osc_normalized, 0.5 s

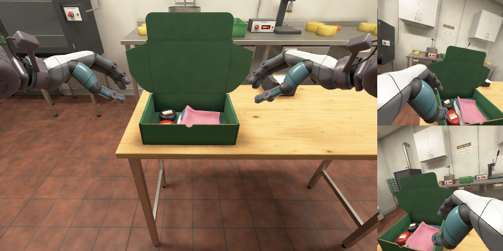R 718 -189 192, 19 70 -69, 97 -2 25, 48, tips 21 24 153, 30 92 155, 6 92 155. L 719 184 191, 22 -69 -69, -97 -8 -22, 47, tips 21 -24 153, 30 -92 155, 6 -92 154. Base. Head 0 37. Camera 262 0 413, 80 0 -60, 0 -100 0

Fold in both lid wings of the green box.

[0.184, -0.165, 0.013, 0.384, -0.016, -0.218, 0.21, 0.000, 0.000, 0.000, 0.000, 0.000, 0.000, 0.000, 0.000, 0.000, 0.207, 0.212, 0.010, -0.383, -0.036, 0.182, 0.21, 0.000, 0.000, 0.000, 0.000, 0.000, 0.000, 0.000, 0.000, 0.000, 0.000, 0.000, 0.000, 0.000, 0.000]
